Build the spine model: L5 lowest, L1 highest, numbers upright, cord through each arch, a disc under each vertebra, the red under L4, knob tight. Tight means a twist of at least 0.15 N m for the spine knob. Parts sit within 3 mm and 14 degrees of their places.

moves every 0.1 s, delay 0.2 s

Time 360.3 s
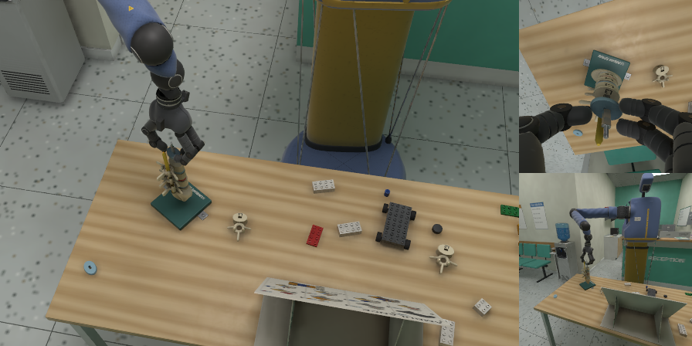C556 R437790466491599486588502453032t500471658i515526659m485526660e384666556

R502507502
R502503502t500501500i500499500m500499500
R502501502t500499500i500501500m500501500
Rt500498500i500503500m500503500
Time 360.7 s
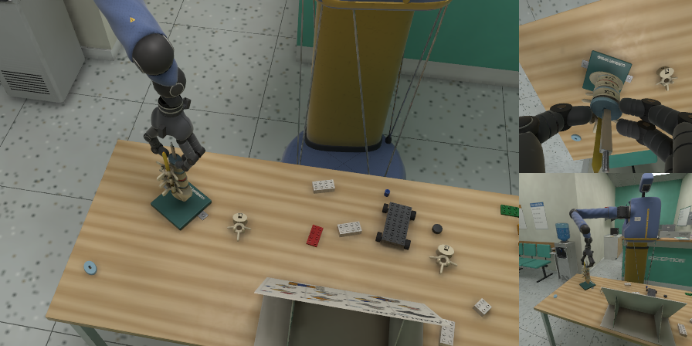C556 R437796466491598485588501453032t500471658i515526660m485525660e384667555

Rt500496500i500504500m500504500
Rt500495500i500505500m500506500
Rt500494501i500506501m500507501
Ri500505501
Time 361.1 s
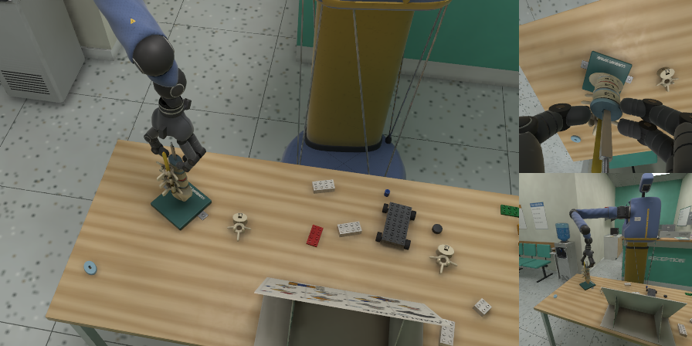C556 R438797466491598485588501453036t500469658i515528660m485528660e384667555

hold
hold
hold
Ri500501500
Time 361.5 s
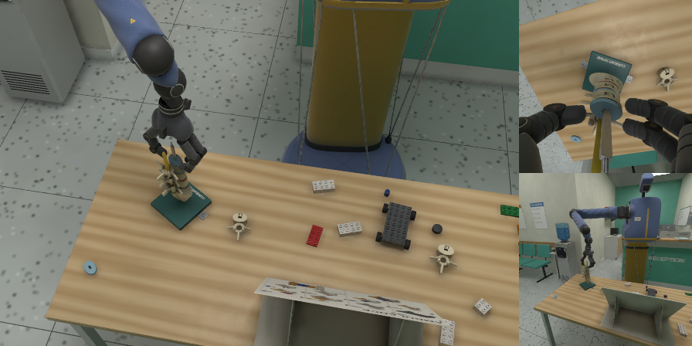C556 R438797466491598485588501453048t500464659i515535661m485534661e384667555

hold
R501497500
hold
R501498501
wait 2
R503494503
R505490505
R509489510
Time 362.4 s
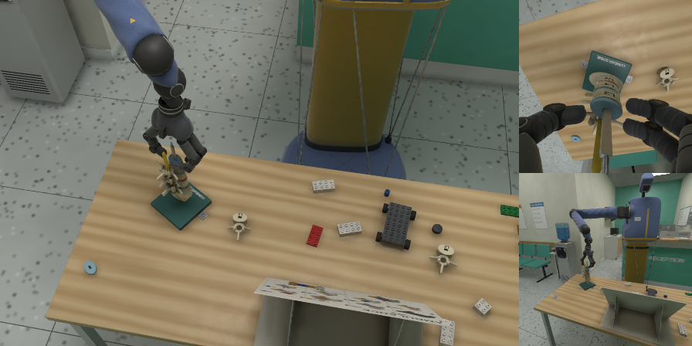C556 R438797466491598485588501453049t500464659i515535661m485534661e384667555

R515492515
R526502519
R536512519500499501500e502501482
R547517513499499501500e508502463
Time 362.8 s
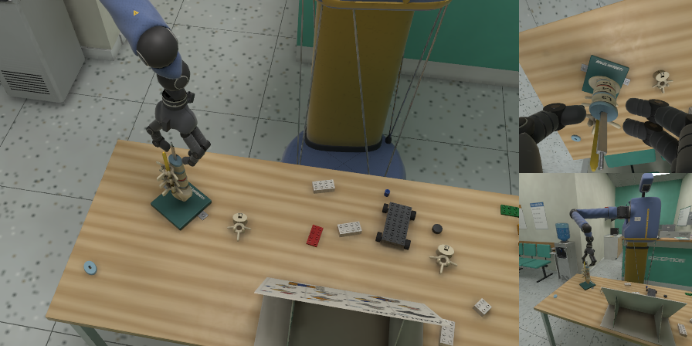C556 R440794469491598485588501453049t500464659i515535661m485534661e384667557

R555518505499499500500e512503448
R557515496499498500500e517506439
R557510490499498500500e521505434
R557508487499499500500e527509433
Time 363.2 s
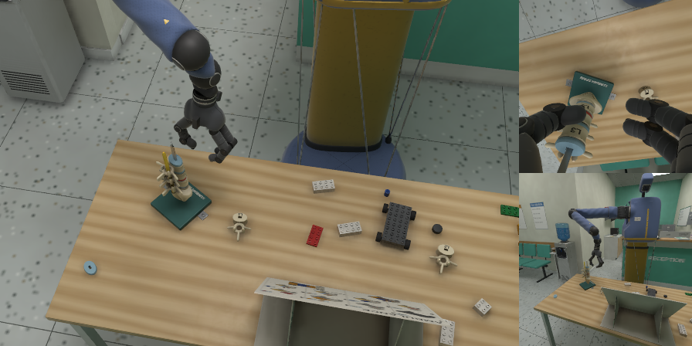C556 R460801475490598484589502455049t500464659i515535661m485534661e387668540

R556507485498499500500e532508434
R555507482498498500500
R555506481498498500500
R555506481499498500500e545510442
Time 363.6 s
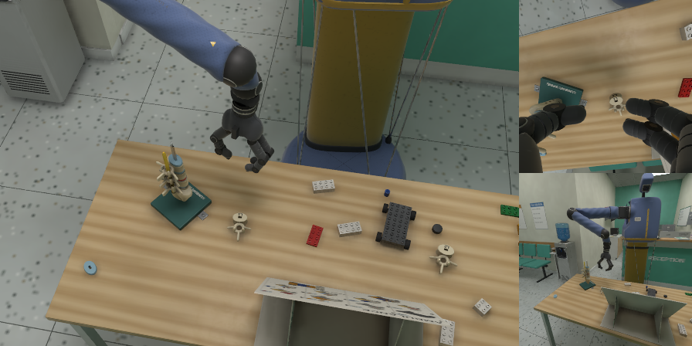C556 R484805469490598481590501456049t500464659i515535661m485534661e400671509

R556506480498498501500e550509441
R557507479e551512446
R559507479498499500500e554513452
R559508480498498500500e557512456
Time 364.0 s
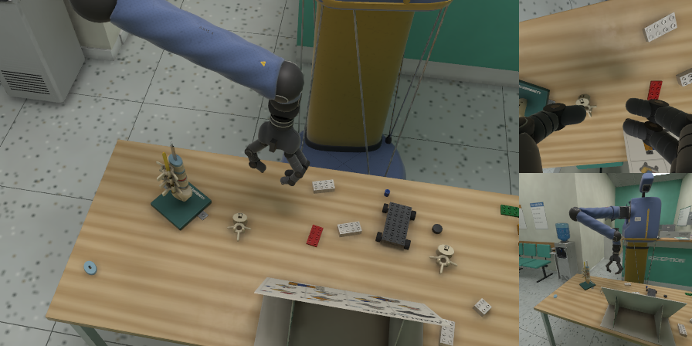C556 R507808460490597479591501459049t500464659i515535661m485534661e421674481

R560509480498498501500e558512458
R560510481498498501500e559515464
R560510481498498500500e558516471
R561511481498498500500e557516474
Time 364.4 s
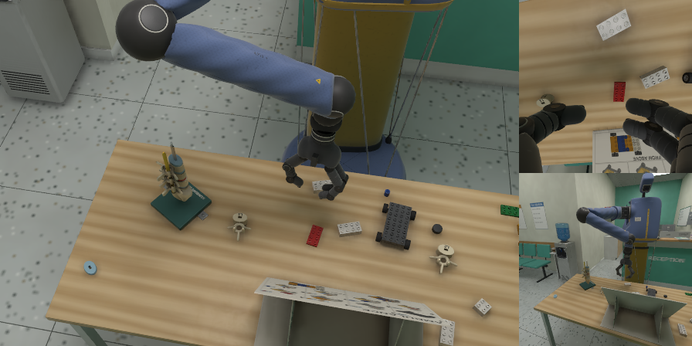C556 R533813450489597477592501461049t500464659i515535661m485534661e447680459

R561510481498498500500e558516478
R561511482498498500500e558514481
R561511482498499500500
R561511482497499500500
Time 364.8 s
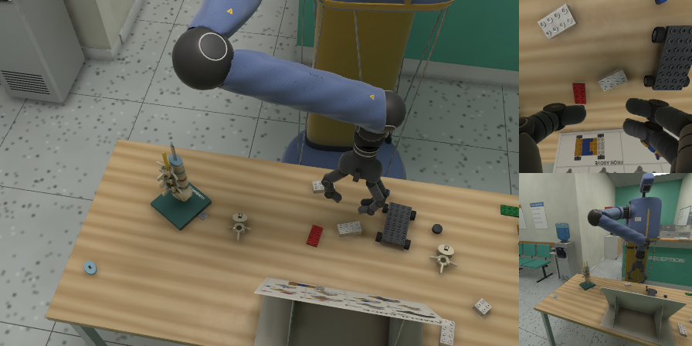C556 R555817442489596475593501463049t500464659i515535661m485534661e474686447

R561510482497498500500e557515491
R560511482498498501500e556513493
R560510481498498501500e556512496
R559510481497498500500e554512499
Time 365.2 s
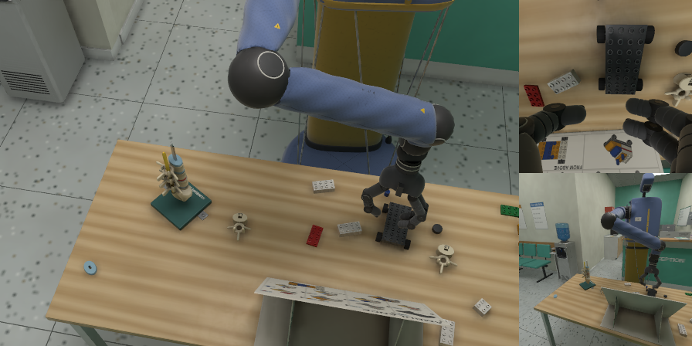C556 R585823433489595472594500465049t500464659i515535661m485534661e500692441

R557511481e552513502
R551512483498499500500e547514504
R542513486498499500500e539513505
R529514491
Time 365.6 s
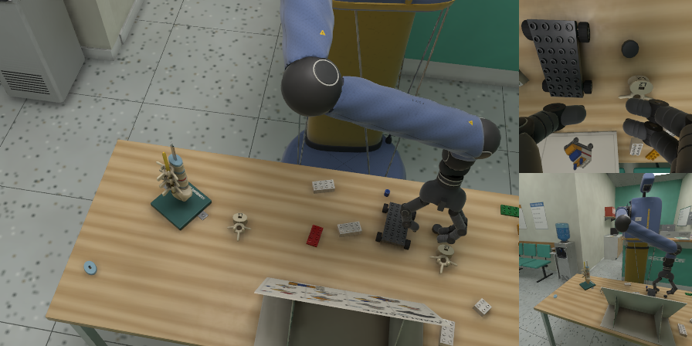C556 R609828425488595470594501466049t500464659i515535661m485534661e525697440

R515513495498499499500
R505509498
R500504500
hold
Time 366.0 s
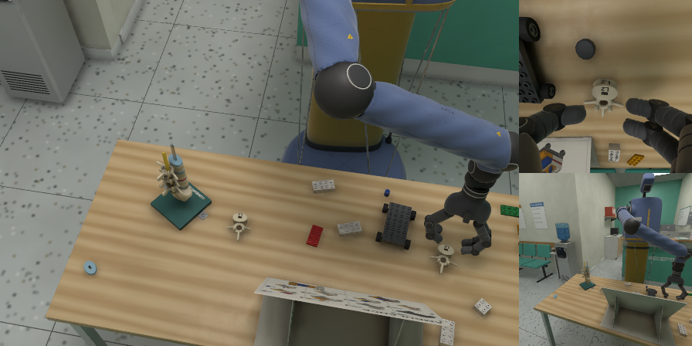C556 R623834420488594468594501467049t500464659i515535661m485534661e539702443

hold
hold
hold
hold
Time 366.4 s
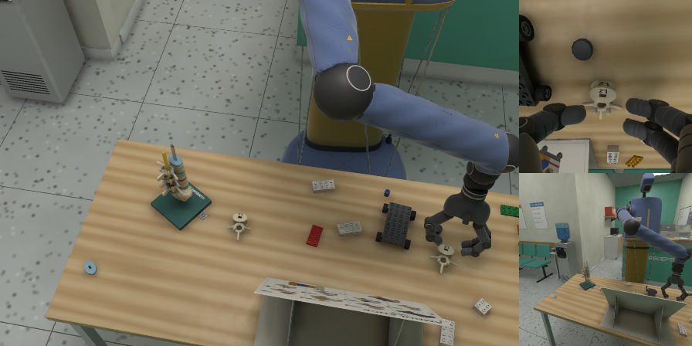C556 R623836420489594468595500468049t500464659i515535661m485534661e539703443

R499500500
hold
R500499501
hold
hold
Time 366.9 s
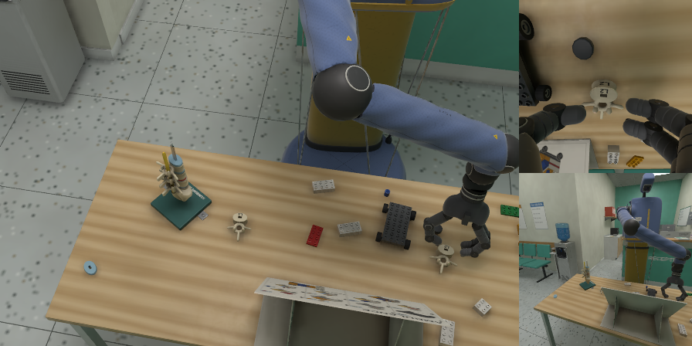C556 R623836420489594467595500468049t500464659i515535661m485534661e538703443

R499503502
R497508503500501500500
R497512503
R498514502500501500500
R498514502500501500500
